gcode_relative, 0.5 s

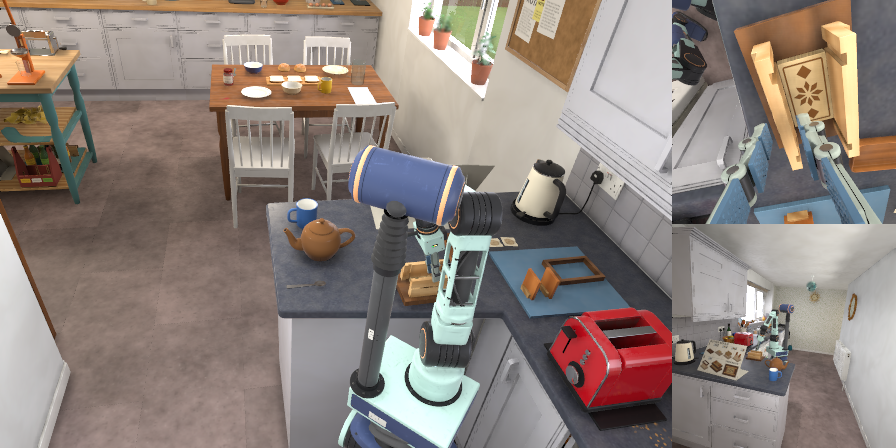R 354 163 1022, 20 -20 -96, 68 73 -1, 30. Base. Camera -787 -167 2020, 69 42 -59, 56 -82 7

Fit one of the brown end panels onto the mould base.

G91 G1 X45.5 Y-64.1 Z18.8 A1.6 B1.2 C20.6 S33.4
